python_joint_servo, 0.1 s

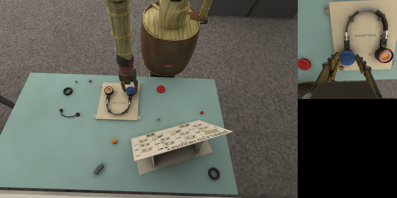R joints 37 33 31 114 -2 2 -34, 350 -236 56, 0 0 -100, 0 -100 0, 56. Torso joints 364. Base. Camera 851 -122 887, -47 1 -88, -3 100 2
arm.servo_j([0.637, 0.571, 0.542, 1.992, -0.042, 0.039, -0.599])
arm.gripper.move(0.056)
torso.move(0.364)
base.move(0.000, 0.000, 0.000)

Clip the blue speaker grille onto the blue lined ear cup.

arm.servo_j([0.637, 0.585, 0.557, 1.974, -0.060, 0.027, -0.581])
arm.gripper.move(0.047)
